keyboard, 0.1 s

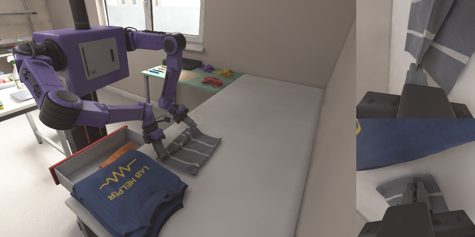R -75 590 694, 31 93 -18, -66 35 67, 10. L 89 587 927, 75 45 -48, -37 89 24, 3. Base. Camera 1416, 0 50 86, 100 0 0

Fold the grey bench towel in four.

R> a1 f3 w1 x8 L> a1 f2 z2
